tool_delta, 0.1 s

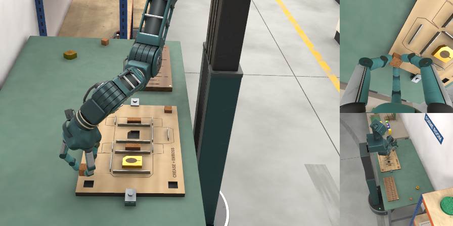R -186 783 805, -1 100 1, 100 1 2, 25, tips 0 -20 152, 18 11 152, -19 11 152. Base. Camera 853, 4 59 81, 100 -6 0

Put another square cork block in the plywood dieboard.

R488509503499499499485t500508496i483494493m516494493 B500500500
